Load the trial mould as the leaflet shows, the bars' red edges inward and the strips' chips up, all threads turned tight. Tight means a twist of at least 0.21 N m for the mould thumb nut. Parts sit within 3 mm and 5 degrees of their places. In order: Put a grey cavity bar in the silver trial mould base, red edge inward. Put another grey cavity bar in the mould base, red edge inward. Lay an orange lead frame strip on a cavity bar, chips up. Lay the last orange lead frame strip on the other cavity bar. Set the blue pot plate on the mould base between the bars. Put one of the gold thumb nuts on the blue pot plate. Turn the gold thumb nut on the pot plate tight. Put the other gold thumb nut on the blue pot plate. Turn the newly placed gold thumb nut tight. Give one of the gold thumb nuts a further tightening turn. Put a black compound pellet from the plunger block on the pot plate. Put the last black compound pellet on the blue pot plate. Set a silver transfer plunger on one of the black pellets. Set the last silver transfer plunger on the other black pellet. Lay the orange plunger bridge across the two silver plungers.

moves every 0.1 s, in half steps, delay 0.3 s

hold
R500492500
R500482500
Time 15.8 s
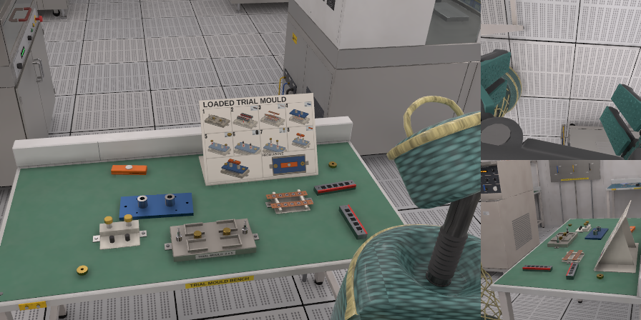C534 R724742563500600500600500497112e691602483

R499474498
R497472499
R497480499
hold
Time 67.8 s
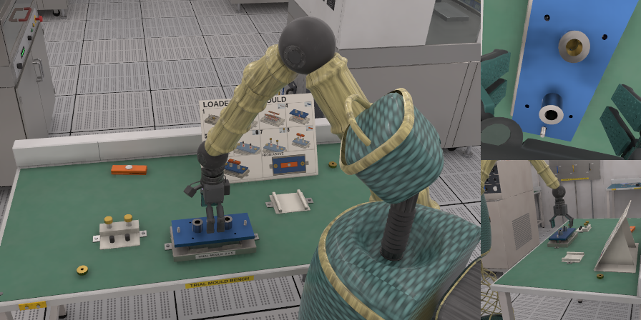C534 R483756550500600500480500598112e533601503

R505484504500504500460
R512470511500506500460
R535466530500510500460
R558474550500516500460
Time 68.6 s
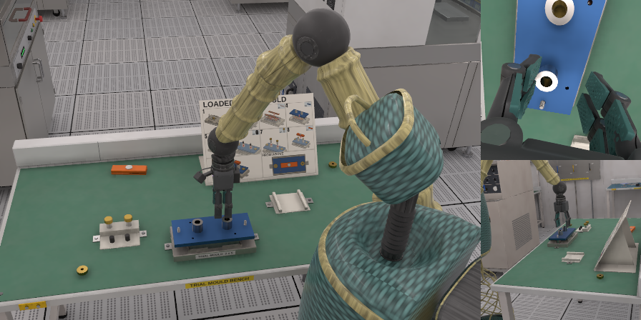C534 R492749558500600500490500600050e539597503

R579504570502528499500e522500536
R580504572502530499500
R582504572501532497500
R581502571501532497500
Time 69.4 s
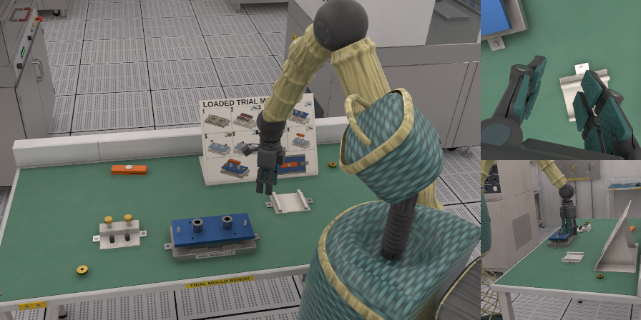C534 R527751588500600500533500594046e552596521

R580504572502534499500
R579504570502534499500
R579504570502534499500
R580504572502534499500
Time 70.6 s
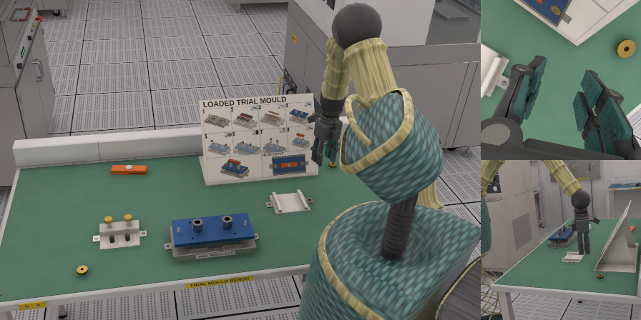C534 R579754634500600500589501546046e568608551

R528544570500522500500e496562558
R502562554500520500500e482568553
R491560530502514499500
R494542509
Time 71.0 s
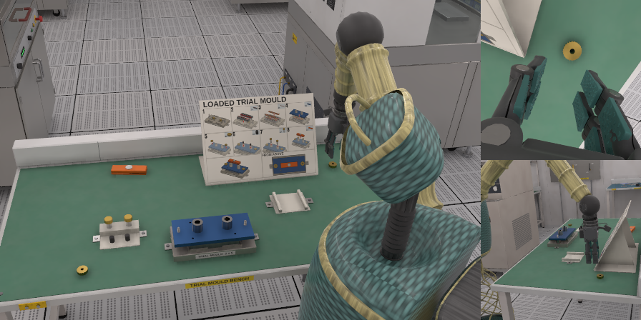C534 R593758651500600500596500528046e573617563

R499520498503502501500
R498504497
hold
hold
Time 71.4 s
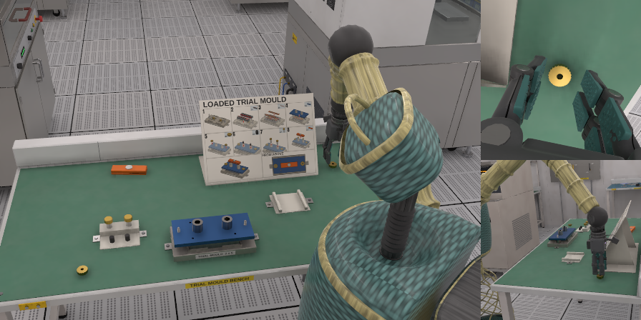C534 R592769657500600499598500520046e571628572

hold
hold
hold
R497498499
hold
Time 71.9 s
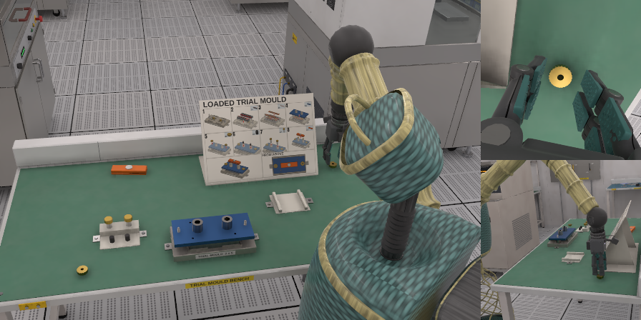C534 R592770657500600500598500520046e571629572

R499498498
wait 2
R499508498
R500518500
R500522500
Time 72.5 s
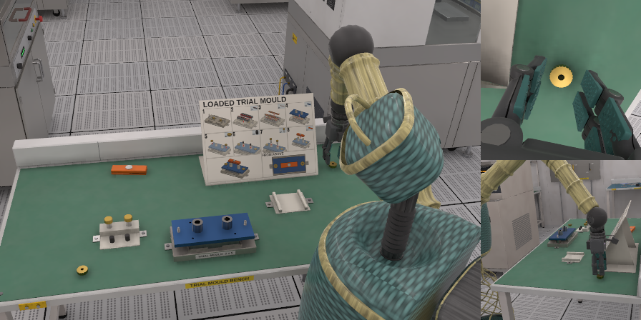C534 R592770657500600500598500520046e571628572

R500520500
R501516497
R501512497
R499508498
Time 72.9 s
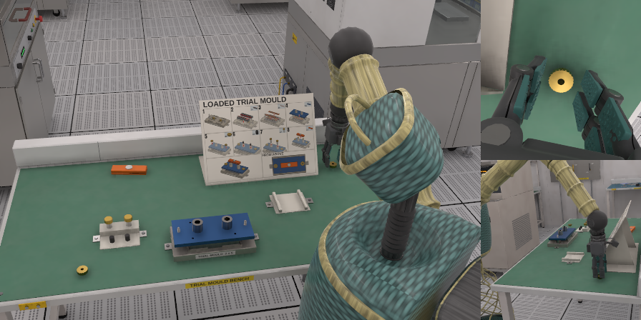C534 R592773657500600500598500520046e572630574

hold
hold
hold
R502498499500500500460
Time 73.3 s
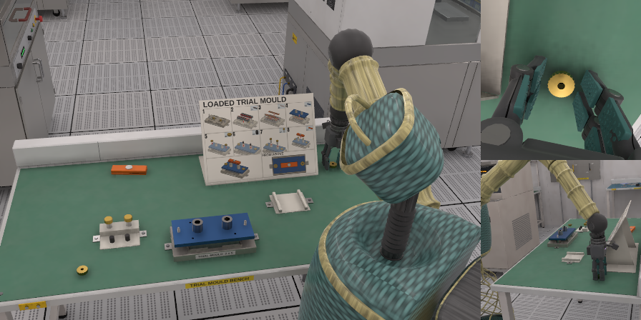C534 R592776657500600500598500520046e572632575

R502498499500500500460
R499498498500500500460
R499498498
R499496498
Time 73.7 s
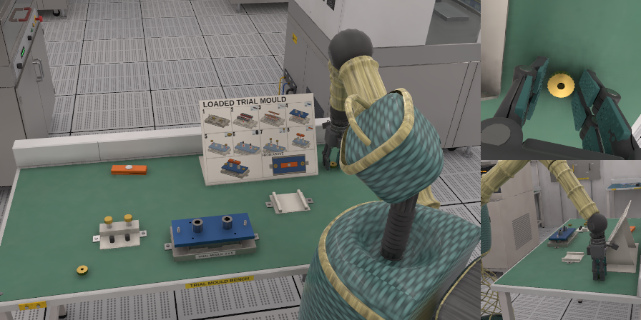C534 R592776657500600500598500520032e572632575

R500486500
R499472498
R498452497
R496432493
R487412485e481452455
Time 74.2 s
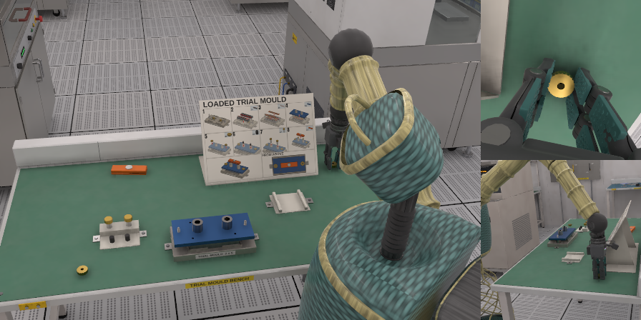C534 R592775657500600500598500520027e572631575

R477402472
R463410452
R450424437
R441448426
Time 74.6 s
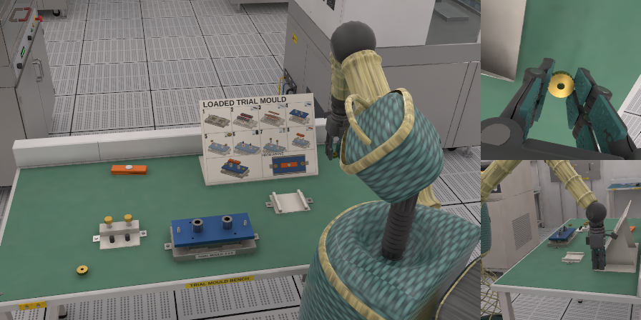C534 R591762655499600500598501520027e571623568

R433468418499496498500e454460428
R429488413499476498500e468462435
R429496413497452499500e493460442
R433500415498430501500e516460453
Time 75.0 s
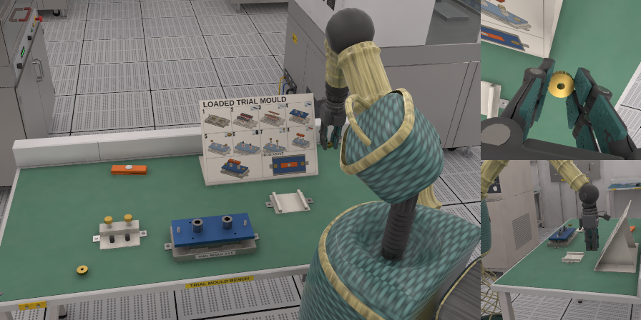C534 R581746643500600501598500520027e564611552

R435502418498416501500
R436500423498410501500
R441500426500408500500
R444500431500408500500
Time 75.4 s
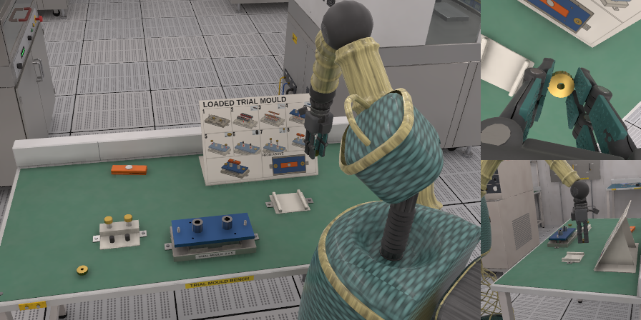C534 R566744625501600500587499550027e561602539

R448500434498408501500
R450500437498410501500e540482492
R450500440498410501500
R449500438500410500500
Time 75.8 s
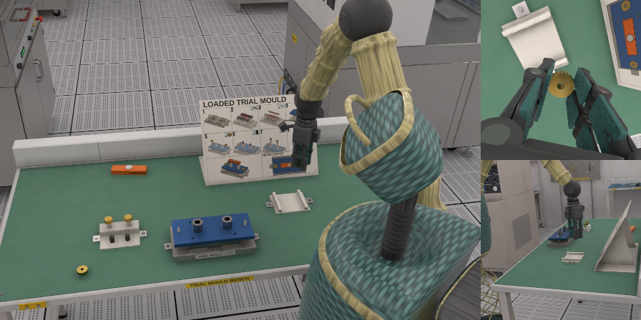C534 R553745609501600501536499593027e569595533

R451500439500410500500
R451500439500410500500
R451500439498410501500
R451500439498410501500e528500513
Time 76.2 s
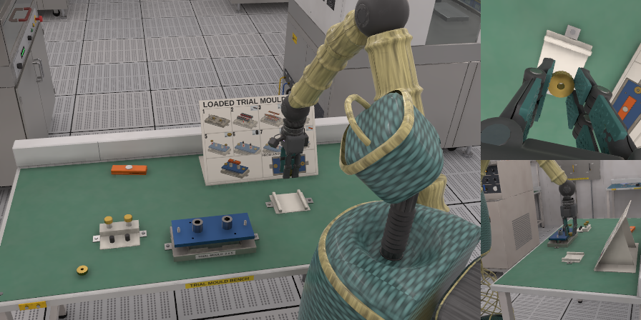C534 R542745596500600500469500595027e577592532

R450500437498410501500
R448500434500410500500
R445502433500408500500
R443506430498408501500
